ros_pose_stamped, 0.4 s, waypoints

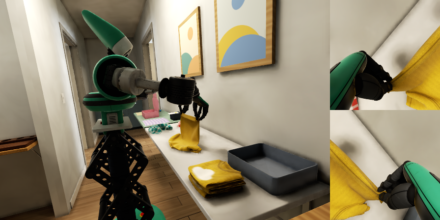R 458 -103 189, -21 -7 -98, 94 25 -22, 0, tips 13 40 124, 22 50 126, 3 52 125, -12 47 122, -28 49 109. L 456 119 189, -20 5 -98, -95 24 21, 0, tips 15 -37 125, 22 -50 126, 2 -47 124, -12 -47 122, -28 -49 109. Base. Camera 13 -952 408, 27 95 -16, 95 -29 -9
right_pose: {position: {x: 0.4583, y: -0.1027, z: 0.1894}, orientation: {x: -0.606, y: -0.788, z: 0.090, w: 0.062}}
right_gripper: {position: 0.0000}
right_thumb: {thumb_x: 0.0126, thumb_y: 0.0397, thumb_z: 0.1242}
right_index: {index_x: 0.0216, index_y: 0.0503, index_z: 0.1257}
right_middle: {middle_x: 0.0025, middle_y: 0.0518, middle_z: 0.1252}
right_ring: {ring_x: -0.0124, ring_y: 0.0471, ring_z: 0.1220}
right_little: {little_x: -0.0277, little_y: 0.0489, little_z: 0.1091}
left_pose: {position: {x: 0.4562, y: 0.1194, z: 0.1889}, orientation: {x: 0.609, y: -0.786, z: -0.083, w: 0.064}}
left_gripper: {position: 0.0000}
left_thumb: {thumb_x: 0.0152, thumb_y: -0.0374, thumb_z: 0.1246}
left_index: {index_x: 0.0218, index_y: -0.0501, index_z: 0.1256}
left_middle: {middle_x: 0.0024, middle_y: -0.0467, middle_z: 0.1245}
left_ring: {ring_x: -0.0124, ring_y: -0.0470, ring_z: 0.1219}
left_little: {little_x: -0.0276, little_y: -0.0490, little_z: 0.1087}
base: {forward: 0.0000, left: 0.0000, turn_left: 0.000}

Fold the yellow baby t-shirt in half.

right_pose: {position: {x: 0.4352, y: -0.1112, z: 0.1888}, orientation: {x: -0.610, y: -0.785, z: 0.089, w: 0.063}}
right_thumb: {thumb_x: 0.0207, thumb_y: 0.0785, thumb_z: 0.1022}
right_index: {index_x: 0.0184, index_y: 0.0276, index_z: 0.1145}
right_middle: {middle_x: 0.0047, middle_y: 0.0404, middle_z: 0.1188}
right_little: {little_x: -0.0275, little_y: 0.0495, little_z: 0.1091}
left_pose: {position: {x: 0.4337, y: 0.1100, z: 0.1894}, orientation: {x: 0.609, y: -0.786, z: -0.085, w: 0.065}}
left_thumb: {thumb_x: 0.0204, thumb_y: -0.0761, thumb_z: 0.1035}
left_index: {index_x: 0.0185, index_y: -0.0270, index_z: 0.1135}
left_middle: {middle_x: 0.0056, middle_y: -0.0374, middle_z: 0.1189}
left_ring: {ring_x: -0.0124, ring_y: -0.0478, ring_z: 0.1219}
base: {forward: 0.0215, left: 0.0071, turn_left: 0.001}
